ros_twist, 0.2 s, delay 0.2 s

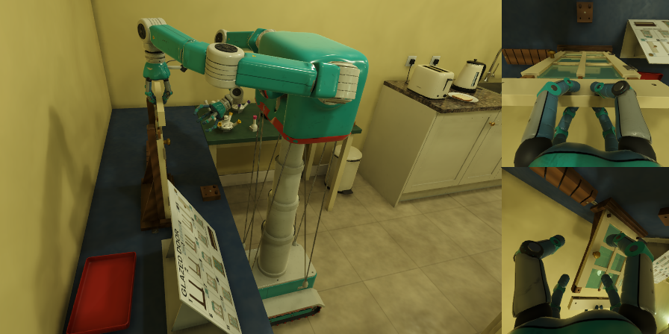R 330 -302 990, 84 29 -45, -15 93 33, 80, tips 0 -47 123, 47 0 123, 0 47 123, -47 0 123. L 511 -27 1209, 1 -2 -100, -71 70 -2, 25, tips 0 19 122, 20 0 122, 0 -19 122, -19 0 122. Base. Camera 521 968 1585, -28 -79 -55, -95 29 7

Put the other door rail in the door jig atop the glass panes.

right_twist: {linear: {x: 0.000, y: 0.000, z: 0.000}, angular: {x: 0.00, y: 0.00, z: 0.00}}
right_gripper: {position: 0.080}
right_thumb: {thumb_x: 0.000, thumb_y: 0.000, thumb_z: 0.000}
right_index: {index_x: 0.000, index_y: 0.000, index_z: 0.000}
right_middle: {middle_x: 0.000, middle_y: 0.000, middle_z: 0.000}
right_ring: {ring_x: 0.000, ring_y: 0.000, ring_z: 0.000}
left_twist: {linear: {x: 0.032, y: 0.005, z: -0.013}, angular: {x: 0.00, y: 0.00, z: -0.02}}
left_gripper: {position: 0.010}
left_thumb: {thumb_x: 0.000, thumb_y: 0.000, thumb_z: 0.000}
left_index: {index_x: 0.000, index_y: 0.000, index_z: 0.000}
left_middle: {middle_x: 0.000, middle_y: 0.000, middle_z: 0.000}
left_ring: {ring_x: 0.000, ring_y: 0.000, ring_z: 0.000}
cmd_vel: {linear: {x: 0.000, y: 0.000}, angular: {z: 0.00}}
